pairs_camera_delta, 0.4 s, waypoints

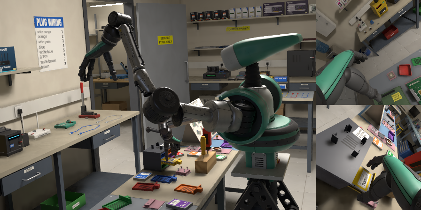R 71 287 2189, 5 98 19, 46 -19 87, 80, tips 15 -1 124, 24 94 125, 6 94 125, -10 40 63, -21 39 57. L -205 -98 1397, 6 98 18, 91 2 -41, 96, tips 15 12 123, 21 -106 124, 4 -106 125, -13 -107 122, -28 -104 102. Base. Camera 763, -6 -98 -18

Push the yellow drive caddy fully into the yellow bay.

R: position x=+47 y=+12 z=-62 rotation rx=+3.3 ry=-1.4 rz=+6.6 grip=+1 thumb thumb_x=+0 thumb_y=-1 thumb_z=+0 index index_x=+0 index_y=-1 index_z=+0 middle middle_x=+0 middle_y=+0 middle_z=+0 ring ring_x=+0 ring_y=+0 ring_z=+2 little little_x=+0 little_y=+0 little_z=+2 | L: position x=+1 y=+0 z=+0 rotation rx=-0.3 ry=-0.5 rz=+0.1 | base forward=+0 left=+0 turn_left=+0.0
